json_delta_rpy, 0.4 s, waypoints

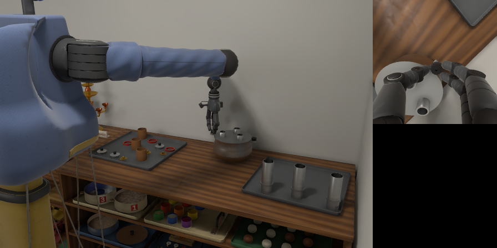R 934 -325 142, 1 0 -100, 79 62 1, 26, tips 0 -24 177, 15 25 178, -15 24 178. Base. Camera -838 -1066 823, 84 43 -32, 46 -89 -1

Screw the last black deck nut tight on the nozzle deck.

{"arm": {"position": {"x": 2.2, "y": -0.8, "z": 0.2}, "rotation": {"roll": -0.3, "pitch": 0.2, "yaw": 46.4}, "grip": 0.18, "thumb": {"thumb_x": 0.0, "thumb_y": -0.6, "thumb_z": 0.0}, "index": {"index_x": 0.0, "index_y": -0.1, "index_z": -0.1}, "middle": {"middle_x": 0.0, "middle_y": -0.2, "middle_z": 0.0}}}
